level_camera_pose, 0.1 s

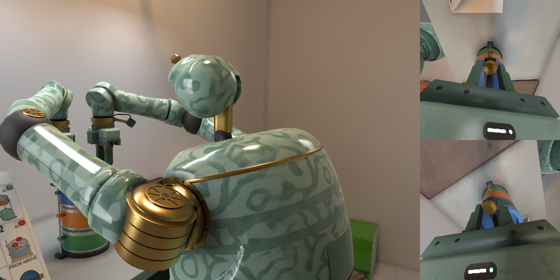R -311 237 1046, 0 100 0, 70 0 -71, 34. L -401 237 926, 0 100 0, -69 0 73, 34. Base. Camera 462, 0 14 99, 100 -1 0
R422559512500600500570500429034 L400559482500600500431500573034 B500500500

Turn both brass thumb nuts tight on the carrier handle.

R422559512500600500594500465034 L400559482500600500407500537034
